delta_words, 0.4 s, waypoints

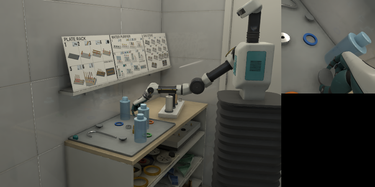R -18 606 1856, -1 100 0, -99 -1 14, 27, tips 15 18 124, 16 75 125, 6 45 63, -10 42 56, -22 41 51. Base. Camera 654, 0 24 97, 100 0 0

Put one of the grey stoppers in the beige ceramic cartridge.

R right 93 up 62 away 98 ccw 10 close 16t501511498i501489498m500500500r500500500l501499501 B500500500
